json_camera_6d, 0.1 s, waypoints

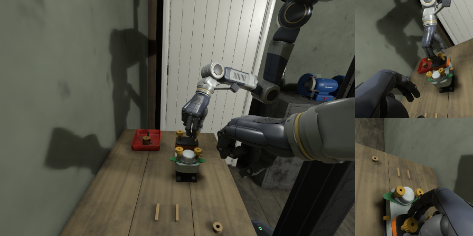R 68 53 639, -6 92 40, -56 30 -77, 29, tips 14 25 125, 24 69 125, 7 69 126, -10 40 66, -22 39 59. L 114 85 338, -22 76 61, 48 63 -61, 32, tips 15 -23 124, 24 -70 126, 7 -70 125, -10 -40 66, -21 -39 60. Base. Camera 430, 6 -92 -39
{"right": {"position": [0.068, 0.053, 0.639], "rotation": [0.827, 0.271, -0.493, -0.559, 0.296, -0.774], "gripper": 0.029, "thumb": [0.014, 0.025, 0.125], "index": [0.024, 0.069, 0.125], "middle": [0.007, 0.069, 0.126], "ring": [-0.010, 0.040, 0.066], "little": [-0.022, 0.039, 0.059]}, "left": {"position": [0.114, 0.085, 0.338], "rotation": [0.846, -0.161, 0.508, 0.485, 0.629, -0.607], "gripper": 0.032, "thumb": [0.015, -0.023, 0.124], "index": [0.024, -0.070, 0.126], "middle": [0.007, -0.070, 0.125], "ring": [-0.010, -0.040, 0.066], "little": [-0.021, -0.039, 0.060]}, "base": [0.000, 0.000, 0.000]}

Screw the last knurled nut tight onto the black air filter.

{"right": {"position": [0.068, 0.053, 0.639], "rotation": [0.991, 0.103, -0.080, -0.114, 0.387, -0.915], "gripper": 0.028, "thumb": [0.014, 0.025, 0.125], "index": [0.024, 0.069, 0.125], "middle": [0.007, 0.069, 0.126], "ring": [-0.010, 0.040, 0.066], "little": [-0.021, 0.039, 0.059]}, "left": {"position": [0.114, 0.084, 0.338], "rotation": [0.848, -0.162, 0.505, 0.483, 0.629, -0.609], "gripper": 0.032, "thumb": [0.016, -0.022, 0.124], "index": [0.024, -0.070, 0.125], "middle": [0.007, -0.071, 0.125], "ring": [-0.010, -0.041, 0.065], "little": [-0.021, -0.039, 0.059]}, "base": [0.000, 0.000, -0.001]}
